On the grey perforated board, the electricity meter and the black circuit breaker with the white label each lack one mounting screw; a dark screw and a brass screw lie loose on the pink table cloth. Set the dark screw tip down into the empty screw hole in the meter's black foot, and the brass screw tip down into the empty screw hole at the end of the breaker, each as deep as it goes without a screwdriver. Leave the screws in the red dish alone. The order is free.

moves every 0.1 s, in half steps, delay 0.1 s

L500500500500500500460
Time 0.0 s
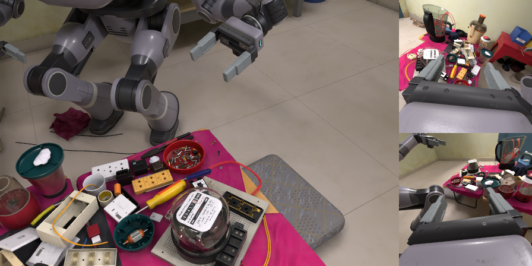C543 R363606446583523449448497414094e323597545 L502589406429530437432489572094e507591501

L500504500496502494460
L500510502488506486460
L500518506478512474500
L502526508468516460460
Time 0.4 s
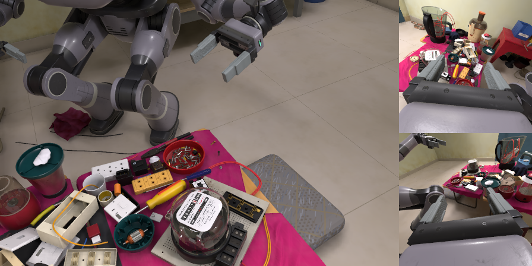C543 R363606446583523449448497414094e323597545 L502591407429533438435503576062e506592501

L502532508462520452485
L502534510460522452500
L502534510460524450500
L502534510460524450500
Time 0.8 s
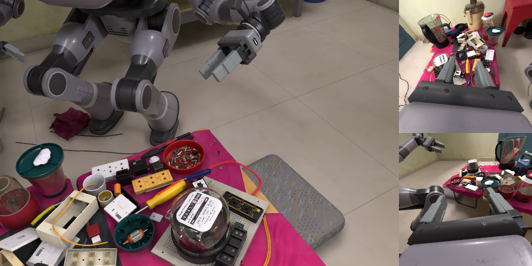C543 R363606446583523449448497414094e323597545 L502598409432540438457547577047e503593503

L502534510462526450500
L502534508462528450500
L502534508462530452500
L502534510464530452500
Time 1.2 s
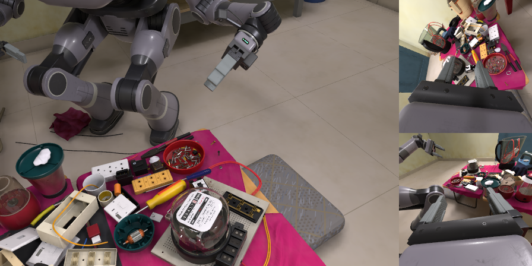C543 R363606446583522449448497414094e323597545 L503605410436547439491574566047e502593504

L502532510464532452500
L502532510464534452500
L502534510464534452500
L502534510466536452500
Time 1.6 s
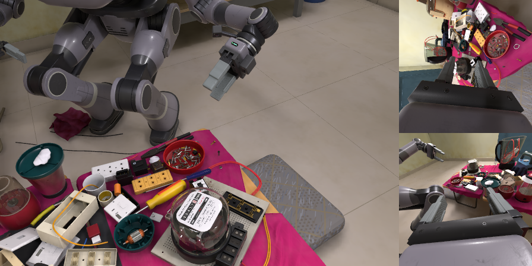C543 R363606446583522449448497414094e323597545 L503613413439554442539584537047e500593507

L502534510466538454500
L502532510466538454500
L502532510468538454500
L502532510470540454500
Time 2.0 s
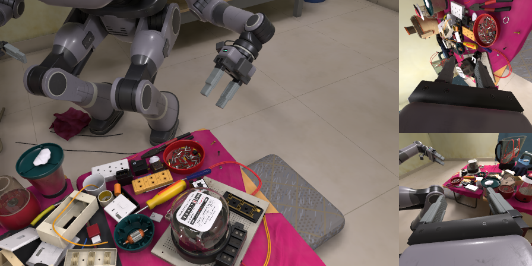C543 R363606446583522449448497414094e323597545 L503620415443560444569572506047e500593508

L502532510470542456500
L502532510470544456500
L502532510470544456500
L502534510470546458500
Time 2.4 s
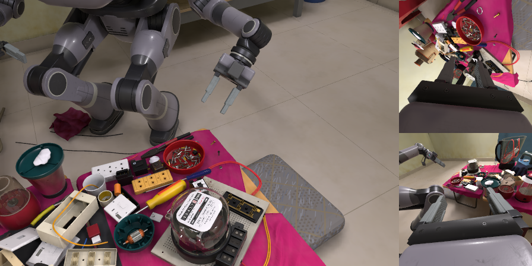C543 R363606446583522449448497414094e323597545 L504628417447567448585537462047e501591510

L502532510472546462500
L502528510476542464500
L502522508480534470500
L500516506486524478500
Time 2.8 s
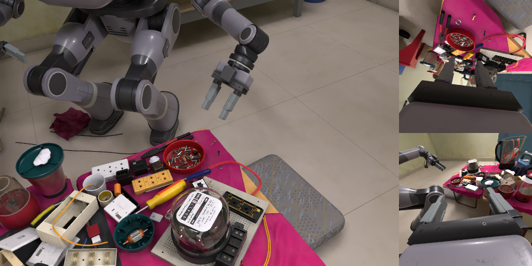C543 R363606446583522449448497414094e323597545 L504634419450572452573506432047e502590511

L500510502492512488500
L500502500
hold
hold
L500500500
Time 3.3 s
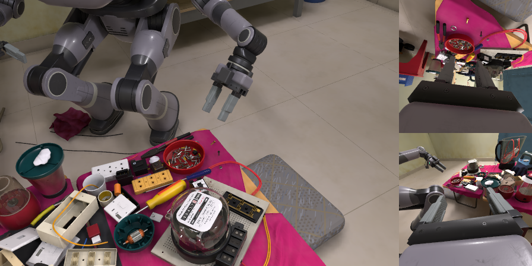C543 R363606446583522449448497414094e323597545 L504635420451573452570500428047e502589512

R500504500 L500504500e496508498
R500512500e500512500 L500512500e496516496
R500518500e500518500 L500518500e500518498
R500512500e500512500 L500512500e502512500
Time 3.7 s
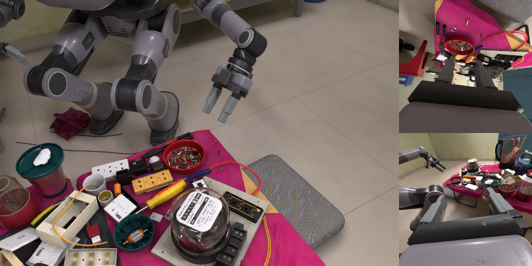C543 R363608446583523449448497414094e323599545 L504638420451573452570500428047e502592512

Le500504498
hold
hold
hold
L500516504500502500492
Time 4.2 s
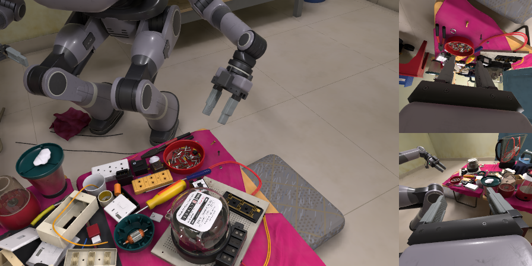C543 R363609446583522449448497414094e323599545 L504638420451573452570500428047e502593512

L500536508
L500556512500502500500
L500568514
L500558512500502498500
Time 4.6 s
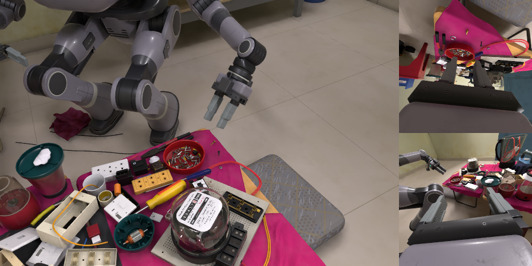C543 R363609446583522449448497414094e323599545 L504645421450573453569500427039e500594511

L500538508
L500516504
L500506502
hold
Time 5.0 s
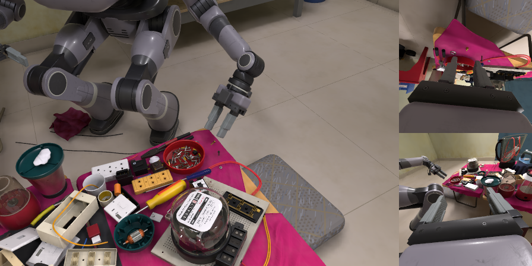C543 R363609446583522449448497414094e323599545 L504654423450573453568499427039e499595510

hold
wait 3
L500502500500500500478
L500506500
L498508500
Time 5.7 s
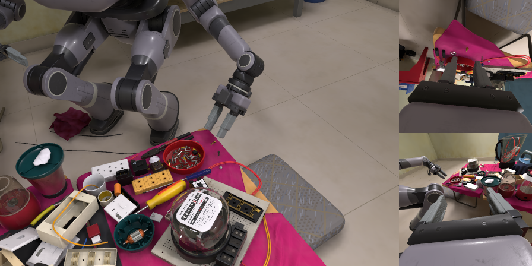C543 R363609446583522449448497414094e323599545 L504654423451573453568500427039e499595510

L498510498
L498512498
L498512498
L498510498
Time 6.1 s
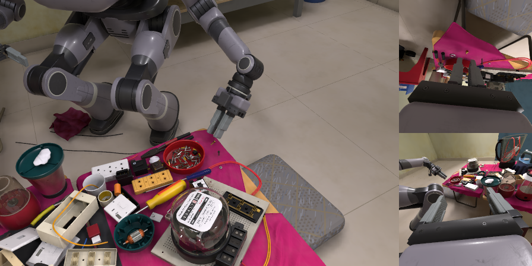C543 R363609446583523449448497414094e323599545 L504657423450573453568500427017e498596509

L498510500
L500510500502500502500
L500512498
L498510498500500500500
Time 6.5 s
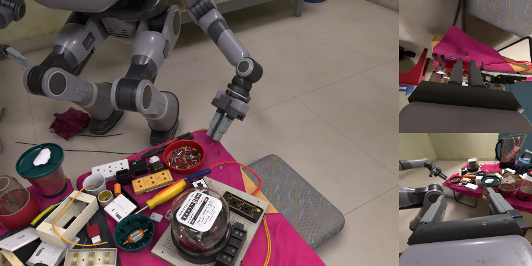C543 R363609446583522449448497414094e323599545 L504659423450573454568501427017e498596508

L498508500
L500506500
L500504500
L500504500
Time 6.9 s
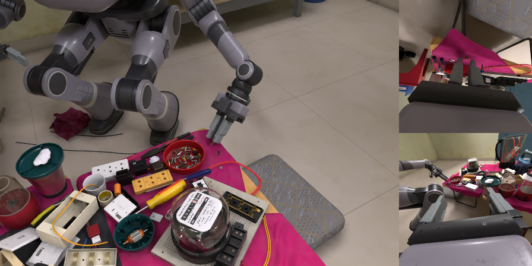C543 R363609446583522449448497414094e323599545 L503661423450573454568500427017e498597507

L500506500
hold
L500504500
L500504500
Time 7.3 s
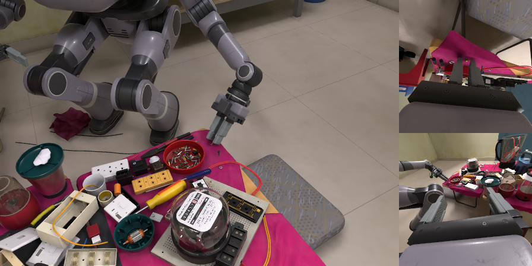C543 R363609446583522449448497414094e323599545 L503662423450573454568500427017e498597507

L500500500
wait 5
L498500498
L498500498500500500497
L498500498
hold
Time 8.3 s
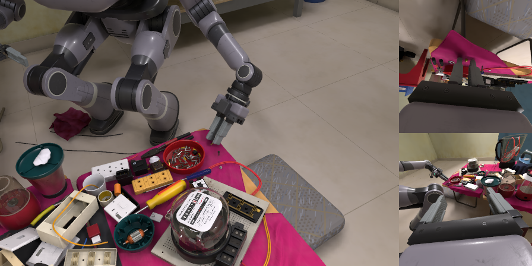C543 R363609446583522449448497414094e323599545 L503662423450573454568500427017e498597507

hold
L500500500500500500497
hold
L500500500500500500497
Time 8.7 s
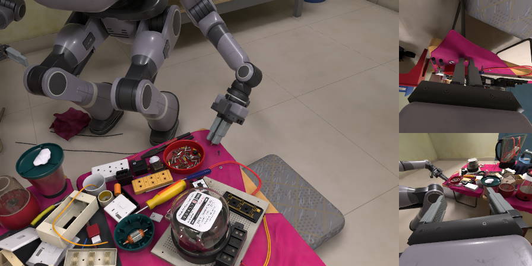C543 R363609446583522449448497414094e323599545 L503662422450573454568500427011e497597507

hold
L500500500500500500497
hold
hold
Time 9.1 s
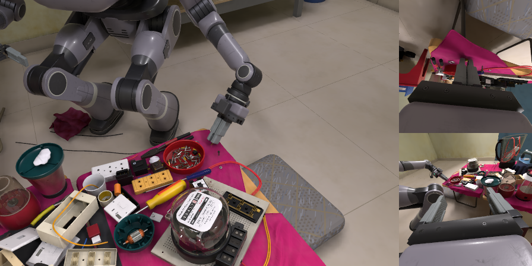C543 R363609446583522449448497414094e323599545 L503662422450573454568500427006e497597507

L500500500500500500508
hold
hold
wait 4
L500484500504498496500
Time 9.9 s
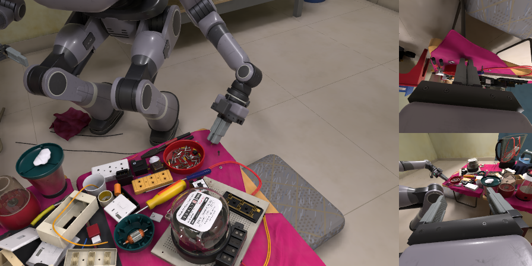C543 R363609446583522449448497414094e323599545 L503662422450573454568500427006e497597507

L502466498512494492500
L506458480522488484500
L510460460530484476500
L513470440536480470500
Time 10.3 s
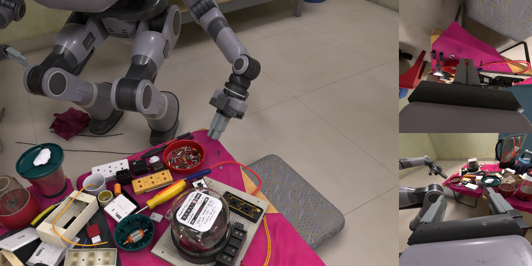C543 R363609446583522449448497414094e323599545 L504656421457580459572502430006e500595508

L515484428538478470500
L517498420534480472500e517512384
L517510420528482476500
L513520422524484480500
